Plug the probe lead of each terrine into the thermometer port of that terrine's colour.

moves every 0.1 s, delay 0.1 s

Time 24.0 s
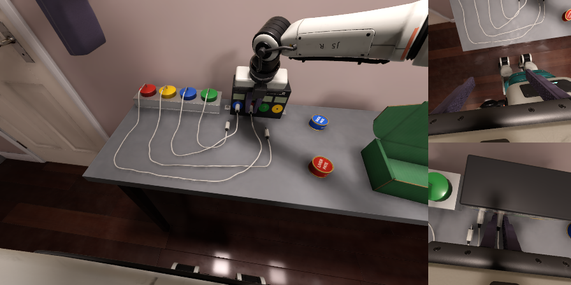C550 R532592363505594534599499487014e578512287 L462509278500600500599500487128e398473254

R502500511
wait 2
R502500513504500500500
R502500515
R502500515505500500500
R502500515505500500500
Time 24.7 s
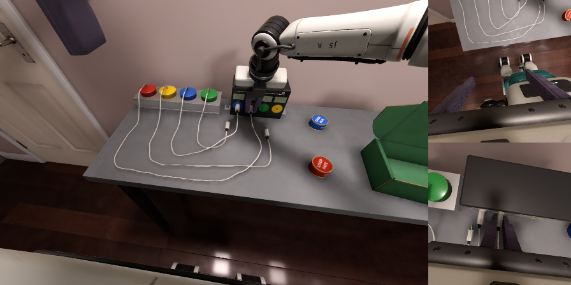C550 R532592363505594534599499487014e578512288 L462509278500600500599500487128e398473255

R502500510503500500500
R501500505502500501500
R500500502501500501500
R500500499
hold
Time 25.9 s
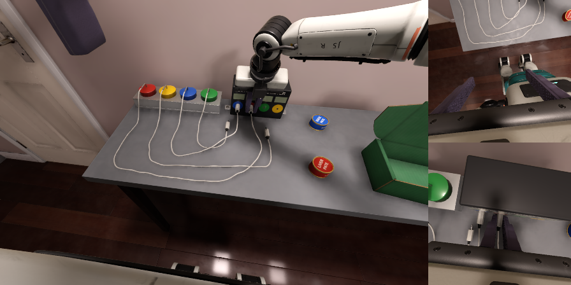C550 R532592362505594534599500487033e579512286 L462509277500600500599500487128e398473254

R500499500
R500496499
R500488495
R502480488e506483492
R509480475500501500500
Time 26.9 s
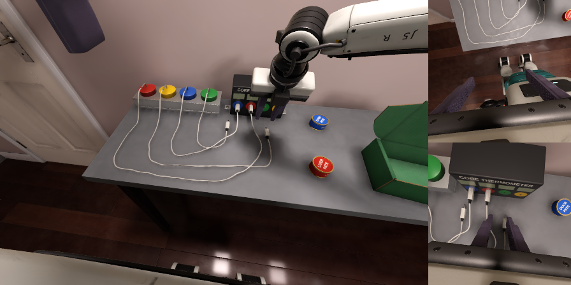C550 R541588342506594535598500482034e595502275 L462509278500600500599500487128e398473254

R505510492
hold
R500500500
hold
R500501500
R501507502500498500500
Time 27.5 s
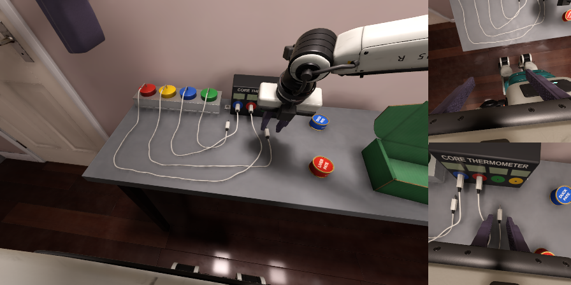C550 R543591339507594534598500481034e596503275 L462509278500600500599500487128e398473254

R502513505500497500500
R502518507500497500500
R501520507500496500500
R501517505
R500512504e497504504
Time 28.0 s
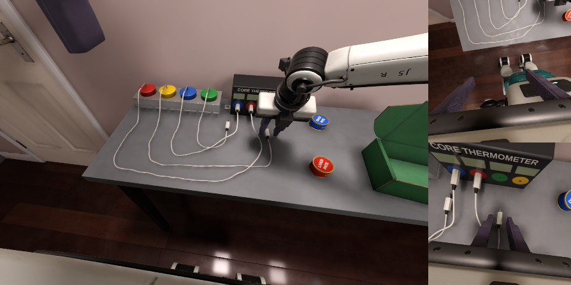C550 R544600342505594534599500487034e597508277 L462509277500600500599500487128e398473254

R500507502e497500502
R500502501
hold
hold
R500500500500500500466
hold
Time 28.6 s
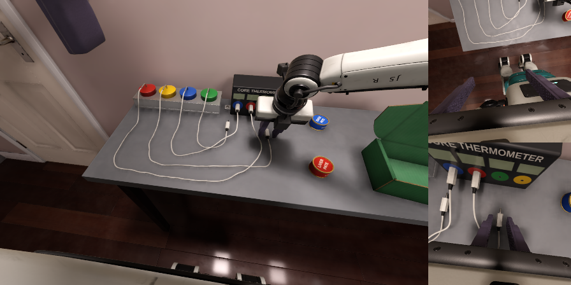C550 R544602343505594534599500487034e596508278 L462509278500600500599500487128e398473254

hold
hold
hold
hold
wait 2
R500491497
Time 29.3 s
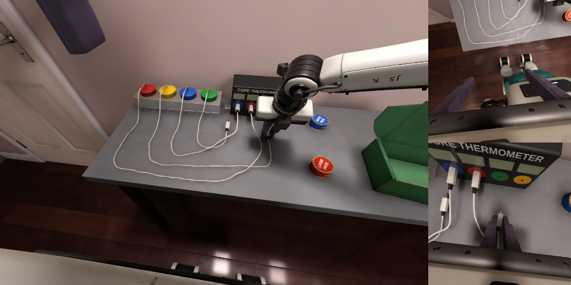C550 R544602343505594534599500487014e596508278 L462509278500600500599500487128e398473254

R501481495
R509476502
R519477512
R522486522
R519495527
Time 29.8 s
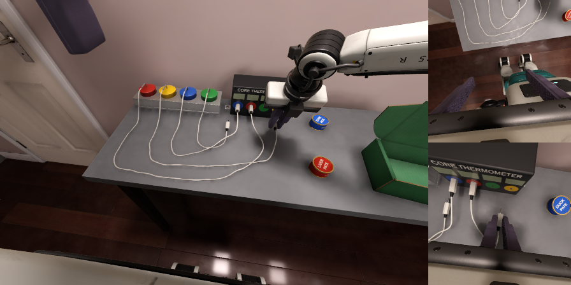C550 R551592347504594534599500487014e599506274 L462509278500600500599500487128e398473254

R512501524
R506502517
R502501509
R500500503
hold
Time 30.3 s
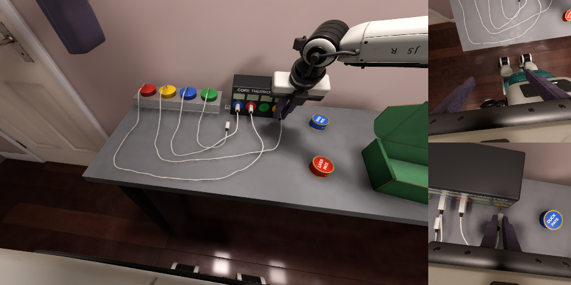C550 R554592354505594534599500487014e598509277 L462509277500600500599500487128e398473254

hold
R500500502
R500500505
R501500508
R501500509501500500500
R501500506
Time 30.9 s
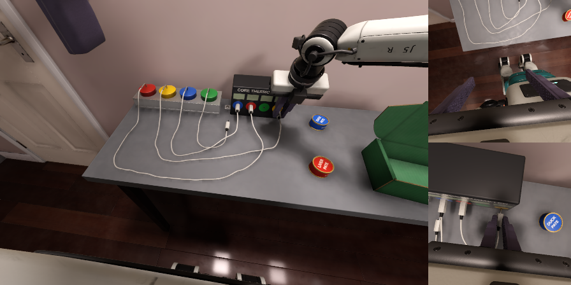C550 R554592357505594534599500487014e597510278 L462509278500600500599500487128e398473254

hold
hold
hold
R501499506501500500500
R501499510502500500500
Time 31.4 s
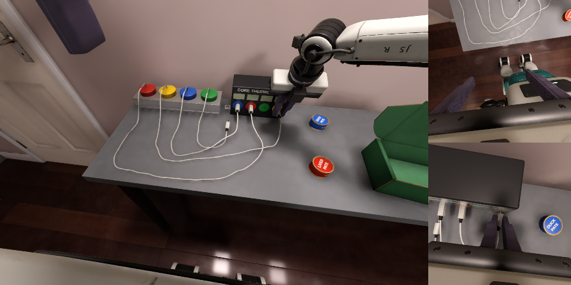C550 R554592358505594534599500487014e596510278 L462509278500600500599500487128e398473254

R501499512
R502499513503500500500
R501499510
hold
hold
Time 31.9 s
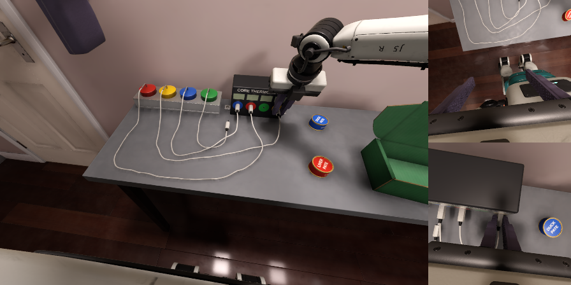C550 R555592360505594534599500487014e596511279 L462509278500600500599500487128e398473254

R502499511504500500500
R502499513
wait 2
R501499509503500500500
R501499505502500500500
R500499502501500500500
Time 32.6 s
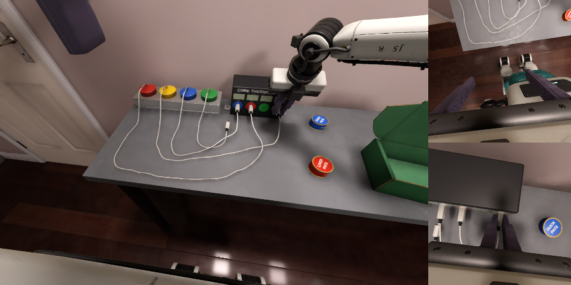C550 R555592360505594534599500487014e596511279 L462509278500600500599500487128e398473254

R500500499500500500500
R499500499
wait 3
R500500499500500500521
R500500500
Re498497500
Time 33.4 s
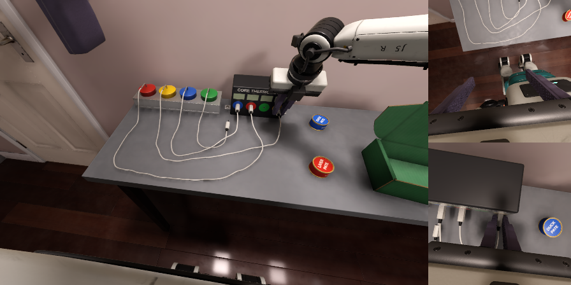C550 R555592359505594534599500487014e596510279 L462509277500600500599500487128e398473254

hold
R500499499
R500496498
R499488496
R495481493
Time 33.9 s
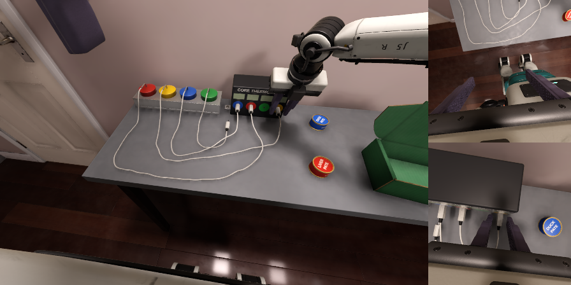C550 R554591359505594534599500487035e596508278 L462509277500600500599500487128e398473254

R481479489
R466483487
R456491489
R451499490500501500500
R449503491e466494512
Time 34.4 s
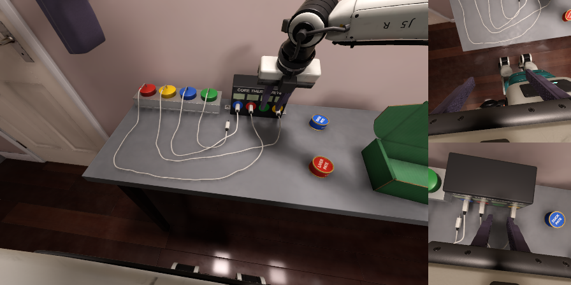C550 R539583353505594534599500486035e587503280 L462509278500600500599500487128e398473254

R449504491e464496511
R453509492e466502511
R459516492499500501500e470507510
R471517495
R482515497
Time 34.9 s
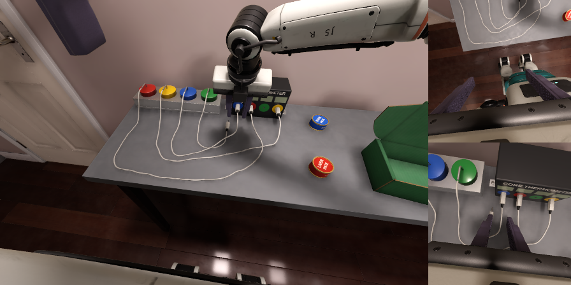C550 R514588348505594533599500485035e569504286 L462509278500600500599500487128e398473254

R492508499
R497503499
hold
R500500500
R501501501500500500492
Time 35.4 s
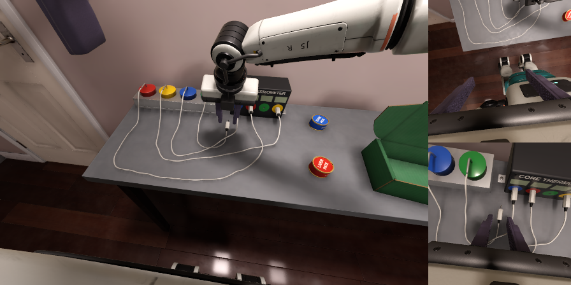C550 R510591348505594534599500485035e568506286 L462509277500600500599500487128e398473254

R501507502
R501513504500501500500
R501518506
R502520508501501500500
R502517507
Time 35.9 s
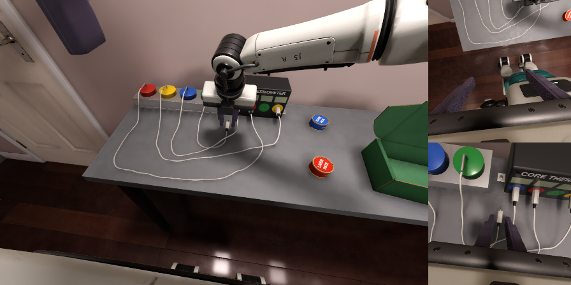C550 R511598350505594534599500484027e566510288 L462509277500600500599500487128e398473254

R501512504
R500506502
hold
hold
hold
R500500500500500500473
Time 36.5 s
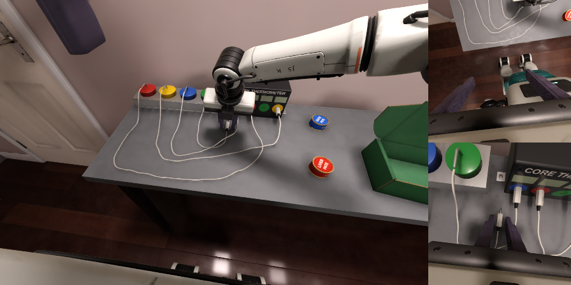C550 R511602352505594534599500484027e566512289 L462509277500600500599500487128e398473254

hold
hold
hold
hold
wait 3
R499490498
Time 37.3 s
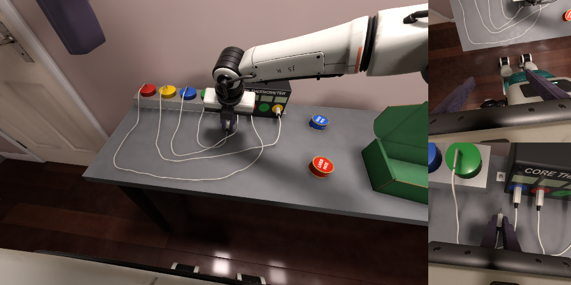C550 R511602352505594534599500484014e566512289 L462509278500600500599500487128e398473254

R500478495
R506467493
R514463492499499500500
R530473496
R545488500500499499500e535490487
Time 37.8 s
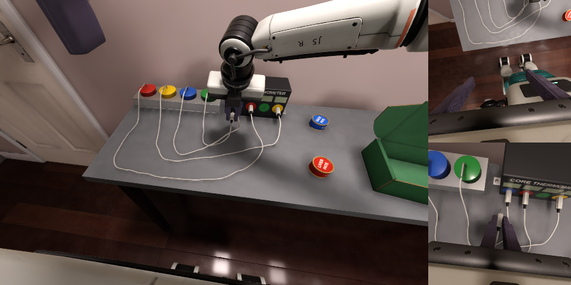C550 R518587349505594534599500485014e575504285 L462509278500600500599500487128e398473254

R551497502500499499500e538495486
R549500504500499500500e536500487
R540508508
R528516513
R515515516500500499500
